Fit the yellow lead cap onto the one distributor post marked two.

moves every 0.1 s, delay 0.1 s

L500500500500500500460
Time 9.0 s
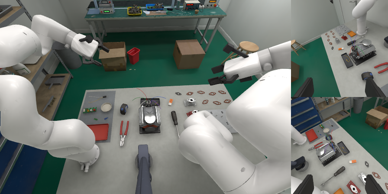C555 R574597346433570526549514586089e539576266 L445605390583554487468528409089e412559295

L508502500500499500460
L520506500499497501460
L534511500498495501460
L543515501497493501460
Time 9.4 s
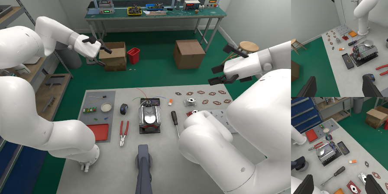C555 R574597346433570526549514586089e539576266 L450607390583554488470526408078e413559294

L549519501497492501460
L554522501496492502460
L555525501496491502465
L553528501496490502500
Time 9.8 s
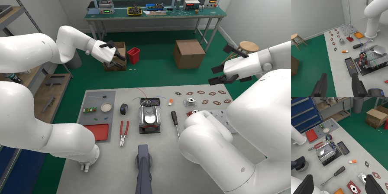C555 R574597346433570526549514586089e539576266 L470614390583555494479521405042e415558290

L550532501497490501500
L547537501497491501500
L541543500497491501500
L535548500497491501500
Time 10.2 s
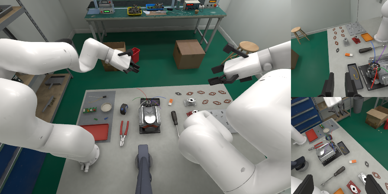C555 R574597346433570526549514586089e539576266 L491630391583556501491515402020e418559293

L526553501496492501500
L517557500496493501500
L510558500497494500500
L508560496497495500500
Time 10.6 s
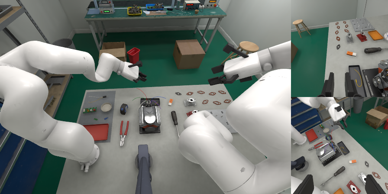C555 R574597346433570526549514586089e539576266 L499652391582557505500509400020e421561303

L507560493496496500500
L509559488496496500500
L511554482497497500500
L513546479497498500500
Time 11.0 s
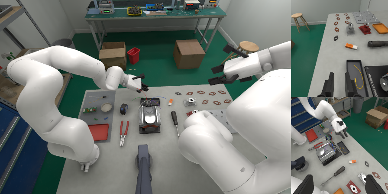C555 R574597346433570526549514586089e539576266 L503674386582557506504504400020e425566316

L512537479498498500500
L511528479498499500500
L510520482
L507514488499499500500
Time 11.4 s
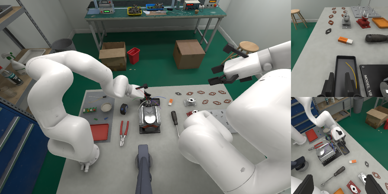C555 R574597346433570526549514586089e539576266 L507686379582557505505501400020e427570321

L504509492499500500500
hold
L500501499
hold
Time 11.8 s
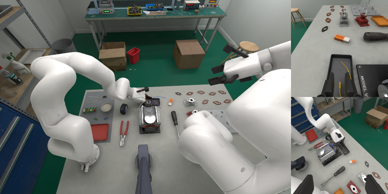C555 R574597346433570526549514586089e539576266 L509689376582557505506500400020e428571323

hold
L500500500
L500502500
L500505500
L500507500
L500506500
L500505500
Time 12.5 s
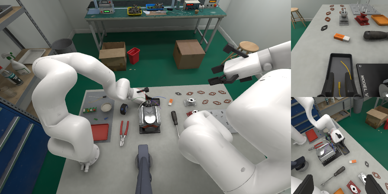C555 R574597346433570526549514586089e539576266 L509691376582557505505500400020e429572324

L500506500
L500506500
L500505500
L501503501
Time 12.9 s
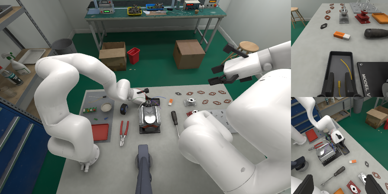C555 R574597346433570526549514586089e539576266 L509693376582557504505500400020e429573325

L500503500
L500500500
hold
hold
hold
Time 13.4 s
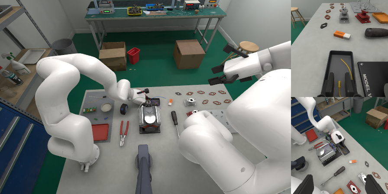C555 R574597346433570526549514586089e539576266 L509694376582557505506500400020e429573326

hold
hold
L500500500500500500480
hold
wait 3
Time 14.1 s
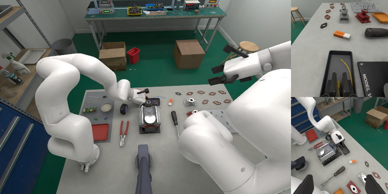C555 R574597346433570526549514586089e539576266 L509694376582557505506500400004e429573326

hold
hold
hold
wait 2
L500493501
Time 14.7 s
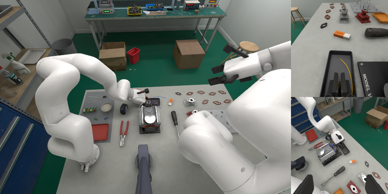C555 R574597346433570526549514586089e539576266 L509694376582557505506500400004e429573326

L500485504
L500473518
L500467531499500501500
L501460537499498506500
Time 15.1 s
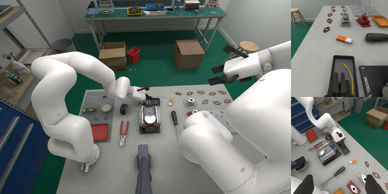C555 R574597346433570526549514586089e539576266 L509686380582557505506500400004e428571323

L503460530499495512500
L506459519499493516500
L505461511498491518500
L505464504498491518500
